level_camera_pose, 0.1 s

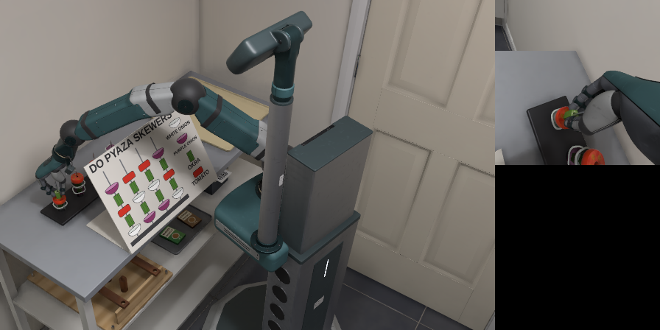R -520 1254 1269, 16 99 -1, -99 16 4, 10, tips 15 33 125, 21 59 126, 4 57 125. Base. Camera 1345, 3 66 75, 100 -5 0
R370814567516599499401516504010t500500500i500500500m500500500 B500500500

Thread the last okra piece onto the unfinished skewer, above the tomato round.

R370813567516599499401516504016t500496500i500504500m500504500
